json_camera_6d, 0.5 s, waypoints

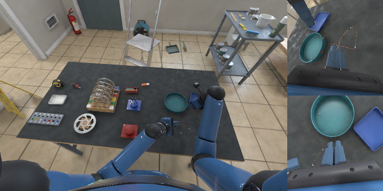R 296 64 802, -19 32 93, 84 -44 32, 7. L 196 167 761, 69 -2 73, 4 100 -2, 2. Base. Camera 1611, 0 -59 -81
{"right": {"position": [0.296, 0.064, 0.802], "rotation": [-0.512, -0.838, 0.188, 0.839, -0.440, 0.321], "gripper": 0.007}, "left": {"position": [0.196, 0.167, 0.761], "rotation": [0.727, -0.041, -0.685, 0.041, 0.999, -0.015], "gripper": 0.002}, "base": [0.000, 0.000, 0.000]}

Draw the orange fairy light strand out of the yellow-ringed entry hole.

{"right": {"position": [0.297, 0.063, 0.797], "rotation": [-0.513, -0.837, 0.190, 0.839, -0.441, 0.320], "gripper": 0.000}, "left": {"position": [0.196, 0.168, 0.759], "rotation": [0.727, -0.040, -0.686, 0.042, 0.999, -0.014], "gripper": 0.000}, "base": [0.000, 0.000, 0.000]}
